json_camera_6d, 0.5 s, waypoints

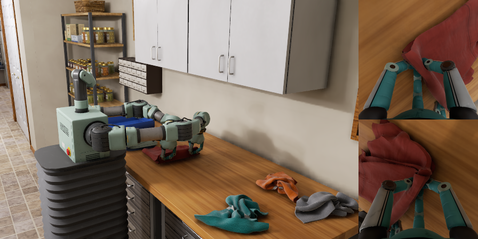R 78 188 1973, -19 81 56, 47 57 -67, 4, tips 0 -13 145, 5 7 142, -6 7 142. L -78 213 1886, -19 81 55, -47 -57 67, 3, tips 0 13 144, 4 -6 141, -6 -6 142. Base. Camera 765, 1 -96 -28
{"right": {"position": [0.078, 0.188, 1.973], "rotation": [0.864, -0.136, 0.485, 0.469, 0.570, -0.675], "gripper": 0.004, "thumb": [0.000, -0.013, 0.145], "index": [0.005, 0.007, 0.142], "middle": [-0.006, 0.007, 0.142]}, "left": {"position": [-0.078, 0.213, 1.886], "rotation": [-0.861, 0.136, -0.490, -0.473, -0.569, 0.673], "gripper": 0.003, "thumb": [0.000, 0.013, 0.144], "index": [0.004, -0.006, 0.141], "middle": [-0.006, -0.006, 0.142]}, "base": [0.000, 0.000, 0.000]}

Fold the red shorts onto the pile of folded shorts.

{"right": {"position": [0.055, 0.111, 1.990], "rotation": [0.864, -0.136, 0.484, 0.468, 0.570, -0.675], "gripper": 0.006, "thumb": [0.000, 0.007, 0.133], "index": [-0.011, -0.007, 0.128], "middle": [0.011, -0.007, 0.128]}, "left": {"position": [-0.099, 0.137, 1.900], "rotation": [-0.861, 0.135, -0.491, -0.473, -0.568, 0.674], "gripper": 0.005, "thumb": [0.000, -0.006, 0.133], "index": [-0.011, 0.006, 0.129], "middle": [0.011, 0.007, 0.128]}, "base": [0.000, 0.000, 0.000]}
